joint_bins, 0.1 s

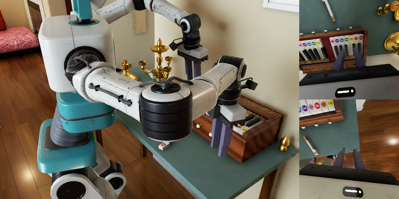R joints 114 71 -115 114 -84 85 41, 399 -350 148, 0 0 -100, 0 -100 0, 32. L joints 113 11 -111 88 -76 77 90, 496 33 184, 15 6 -99, -32 95 1, 34. Torso joints 327. Base. Camera 27 -876 658, 25 84 -48, 96 -29 -2

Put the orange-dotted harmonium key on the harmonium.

128 128 128 128 128 128 128 65 135 143 127 148 129 129 145 67 128 128 128 128
